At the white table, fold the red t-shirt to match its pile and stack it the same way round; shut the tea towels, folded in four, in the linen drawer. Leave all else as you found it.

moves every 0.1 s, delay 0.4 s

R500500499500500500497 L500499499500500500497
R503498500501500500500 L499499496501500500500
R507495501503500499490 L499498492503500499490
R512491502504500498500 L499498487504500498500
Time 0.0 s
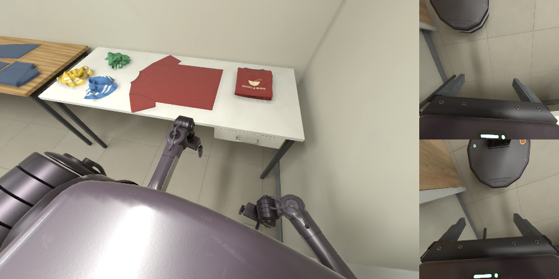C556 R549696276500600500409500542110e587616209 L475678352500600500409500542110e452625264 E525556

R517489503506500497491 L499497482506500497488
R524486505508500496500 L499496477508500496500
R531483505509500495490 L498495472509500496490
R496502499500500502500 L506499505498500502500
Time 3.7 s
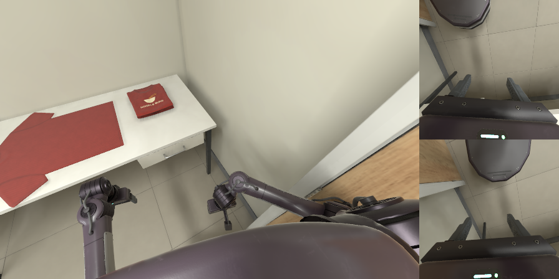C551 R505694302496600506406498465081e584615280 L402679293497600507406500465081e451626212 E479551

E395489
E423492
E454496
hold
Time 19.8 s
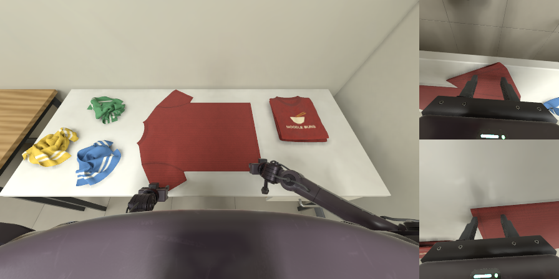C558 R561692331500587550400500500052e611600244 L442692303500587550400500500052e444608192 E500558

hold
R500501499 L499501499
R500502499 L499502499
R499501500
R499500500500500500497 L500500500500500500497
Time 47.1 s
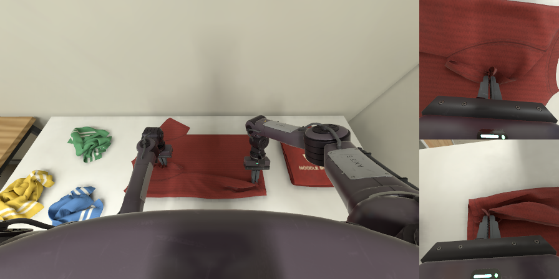C558 R555691308500579438400501500003e575587301 L441691333501599483400500499004e444623253 E500558

R500498498505500500500e517490500 L500497497502500500500
R500497497507500500500 L501495497503500500500
R500497496509500500500 L501493497504500500500
R501495497512500501500 L500491496505500500500
R501495497514500500500 L500490496505500500500
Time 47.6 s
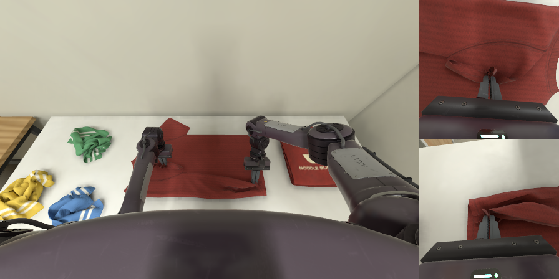C558 R555691308501580441400501500003e577586300 L441691333501599483400500499004e444623252 E500558

R500495497515500500500 L500490495505500500500
R499495497515500500500 L499490495506500500500
R499494498515500500500 L499490496506500500500
R499495497515500500500 L500490496506500500500
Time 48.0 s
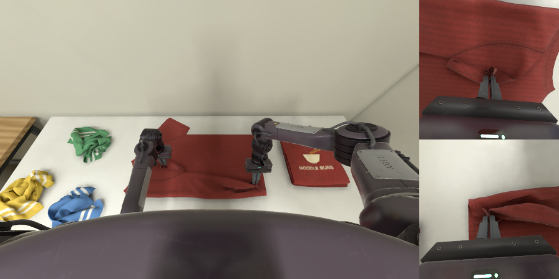C558 R555689307500589454400500500003e590581297 L441688331501599490400500499004e444623247 E500558

R499495497513500501500 L500491496505500500500
R500496497510500501500 L499492496504500500500
R500497498508500500500 L499494497503500500500
R499498498506500500500 L499496499502500500500
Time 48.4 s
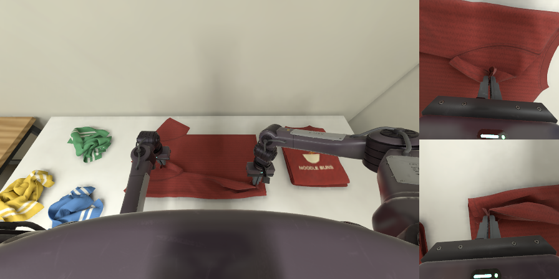C558 R555687306501597475400501500003e602577290 L441684330501600498400500499004e444624241 E500558

hold
L500499499501500500500
hold
R500499499
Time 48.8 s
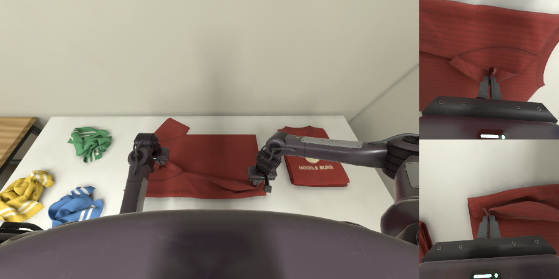C558 R555686306500600490400500500003e609575285 L441681329500600504400500499004e444624236 E500558

hold
L499500499
hold
L498500499
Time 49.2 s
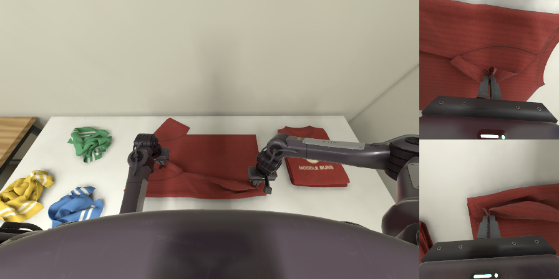C558 R555686306500600491400500500003e610575284 L441680329500600505400500499004e445624235 E500558

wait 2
L500499499
hold
R500500500
R500500501 L499499501 B498500500
R499499503 L499499503 B497500500
R499499504 L500499504 B495500500
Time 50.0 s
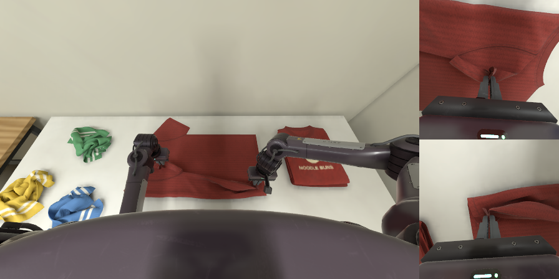C558 R555686306500600491400500500003e610575284 L441681329500600505400500499004e445624235 E500558

R500499505 L500500505 B493500500
R500499507 L499500507 B491500500
R499499509e494498508 L499499508 B490500500
R499499510 L499499510 B489500499
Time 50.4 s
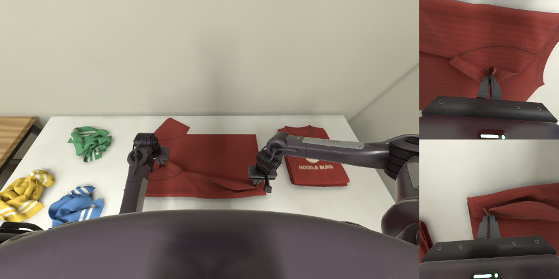C558 R555686307500600491400500500003e610575284 L441680330500600505400500499004e444624236 E500558

R500499512 L500500511 B488500499
R500500513 L500499513 B487500500
R499499513 L500499513 B486501500
R499499513 L499499513 B485501500
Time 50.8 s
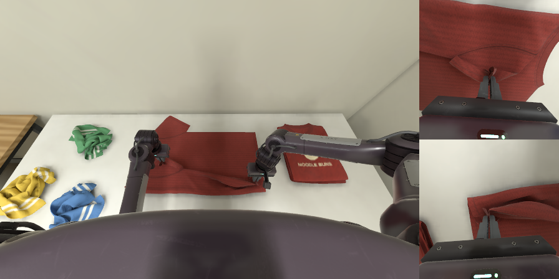C558 R555686311500600491400500500003e608575287 L441680334500600505400500499004e444624240 E500558

R500499514 L499499514 B484500500
R500499515 L499499514 B484500500
R500499515 L500499515 B484500499
R500499516 L500499516 B484500499
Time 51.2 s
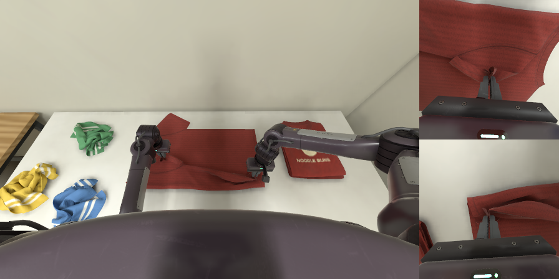C558 R555686317500600491400500500003e606575289 L441680340500600505400500499004e444624246 E500558

R500499516 L500499515 B484500500
R499499514 L500499514 B485500500
R499499513 L499500513 B485500499
R500499513 L499499513 B486501499
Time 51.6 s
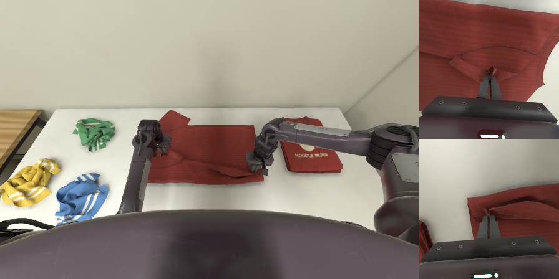C558 R555686324500600491400500500003e603575292 L441680347500600505400500499004e444623253 E500558

R500500512 L500499512 B487501500
R500499511e490498508 L499499511 B488500500
R499499511 L499499510 B488500500
R500499509 L500499509 B490500500
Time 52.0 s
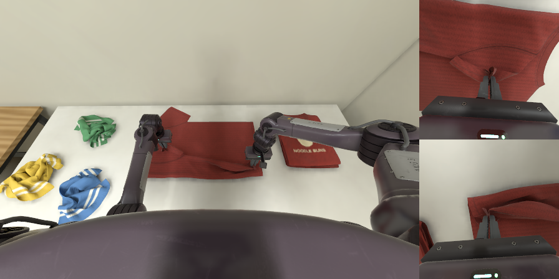C558 R555686330500600491400500500003e600575294 L441681353500600505400500499004e443621260 E500558

R500499506 L500499507 B492500500
R499499506 L500499506 B493500500
R500500505 L500500504 B495500500
R500499502 L499500502 B497500500
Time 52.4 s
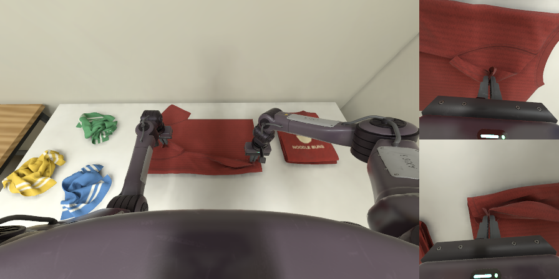C558 R555686336500600491400500500003e597575296 L441681358500600505400501499004e443619265 E500558

R500499501 B498500500
hold
hold
hold
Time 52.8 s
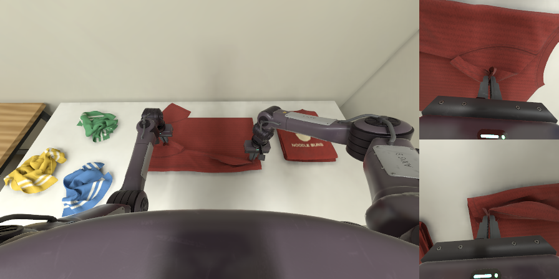C558 R555686338500600491400500500003e595575297 L441681361500600505400500499004e443618268 E500558

L500499499
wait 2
R500497497501500500500 L500496496501500500500
R500496496502500500500 L500493492502500500500
R500494495503500500500 L500489489503500500500
R500493493504500500500 L500486486504500500500
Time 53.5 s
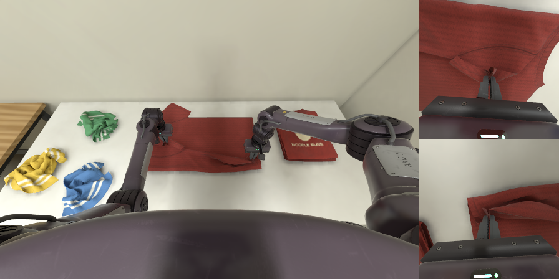C558 R555686339500600491400500500003e594575297 L441681361500600505400500499004e443618268 E500558

R499491491506500500500 L500483483504500500500
R499490490507500500500 L500481481505500500500
R500489490507500500500 L500479480506500500500
R500489490506500500500 L500479480506500500500
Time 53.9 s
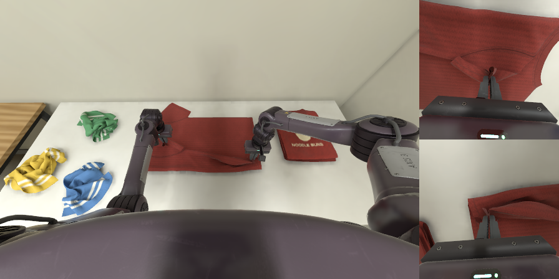C558 R555685337500600494400500500003e597574296 L441678359500600508400500499004e443619263 E500558

R500490490506500500500 L499479480505500500500
R500490490507500500500 L499479480505500500500
R499490489507500500500 L500480480506500500500
R499489489507500500500 L500480480506500500500
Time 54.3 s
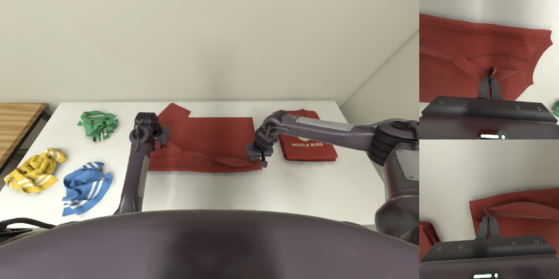C558 R555681334500600504400500500003e604572291 L441670351500599516400500499004e444623252 E500558

R500489489507500500500 L500479480506500500500
R500490489507499500500 L500479480505500500500
R499493489506499500500 L500479480505500500500
R499496489506500500500 L499479480506500500500
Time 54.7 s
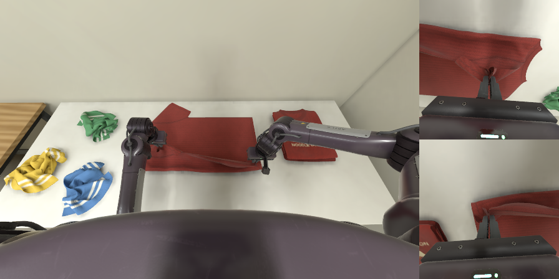C558 R555676330500599514400500500003e610570286 L441661343500597525400500499004e445624240 E500558

R500501488505500500500 L499479480506500500500
R500505487504500500500 L499480480506500501500
R499507487504500500500 L500487478505500501500
R499507488504500500500e502501496 L500495477504500500500
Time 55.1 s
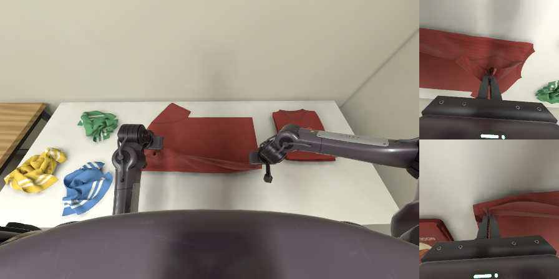C558 R555673326500597524400500499003e615568281 L441651335500594533400500499004e447623229 E500558

R500506489503500500500 L499504480
R499505491502500500500 L499510483
R499504494501500500500 L499510488
R499503496501500500500 L499507492
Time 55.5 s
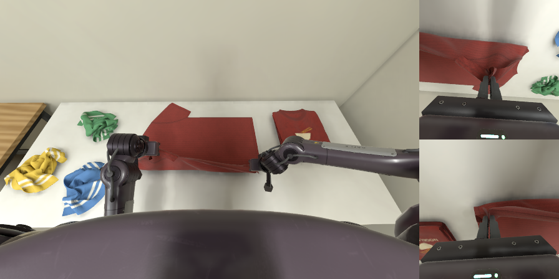C558 R555674321500595530400500499003e618569277 L441644326499591541400499499004e447621217 E500558

L499503495
hold
hold
R500499499 L499500499
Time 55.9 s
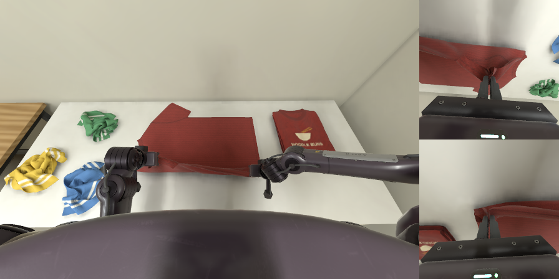C558 R555677317500594533400500499003e618570275 L441646319499590543400500499004e448617208 E500558

hold
hold
hold
R499499499
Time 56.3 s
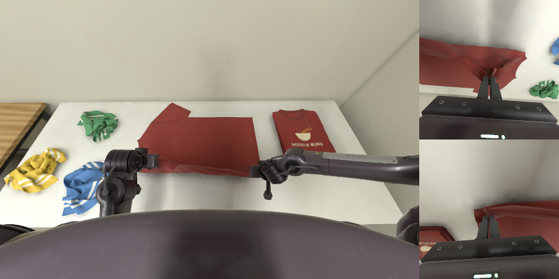C558 R555677317500594534400500499003e619570275 L441647318499591542400500499004e448616206 E500558

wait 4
L500499496
L500499494501500500500
L499499492
L499499491501500500500
L499499491502500500500
L499499491
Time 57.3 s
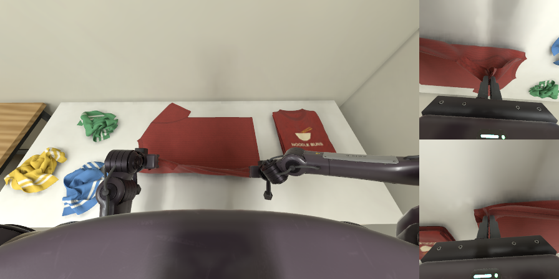C558 R555677317500594534400500499003e619570275 L442647317499591542400500499004e448616205 E500558

L499499491501500500500
L499499493501500500500
hold
L499500498
